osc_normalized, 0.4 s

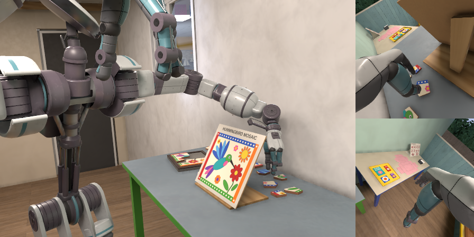R 648 -244 546, 0 0 -100, 100 0 0, 119, tips 21 -14 152, 30 130 154, 6 130 155. L 428 677 86, -8 -8 -99, -70 72 -1, 25, tips 21 -26 153, 22 -89 155, 9 -54 93. Base. Camera 969 -515 538, -66 73 -16, 75 66 -6

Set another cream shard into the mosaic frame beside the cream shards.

[0.000, 0.000, 0.000, 0.000, 0.000, 0.000, -1.00, 0.000, 0.000, 0.000, 0.000, 0.000, 0.000, 0.000, 0.000, 0.000, -0.039, 0.031, -0.178, 0.000, 0.000, 0.000, 0.57, 0.000, 0.000, 0.000, 0.000, 0.000, 0.000, 0.000, 0.000, 0.000, 0.000, 0.000, 0.000]
